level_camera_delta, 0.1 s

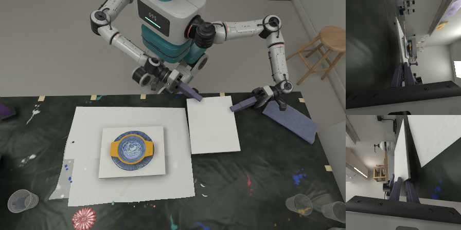R 174 766 441, 84 24 -49, -13 96 24, 16. L 326 752 386, -91 15 -38, -13 -99 -7, 8. Camera 809, 7 90 42, 100 -7 0

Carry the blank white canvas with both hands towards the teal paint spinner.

R501500501499500501492 L499497500498500500493
